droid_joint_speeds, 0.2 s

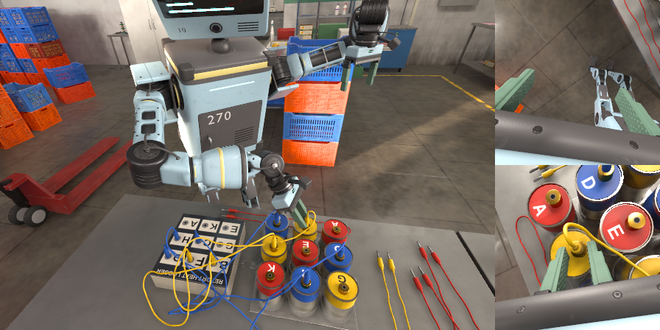R joints 94 19 -95 96 53 -59 50, 532 26 150, 45 32 -83, 60 -80 1, 26. L joints 141 74 -91 116 -64 115 -132, 328 376 439, 1 0 -100, 0 -100 0, 110. Torso joints 489. Base. Camera 904 -326 710, -74 35 -58, 45 89 -4

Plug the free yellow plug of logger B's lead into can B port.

[0.02, 0.04, 0.01, 0.06, 0.01, -0.02, 0.01, 0.76, 0.00, 0.00, 0.00, 0.00, 0.00, 0.00, 0.01, 0.00, 0.001, 0.000, 0.000, 0.00]
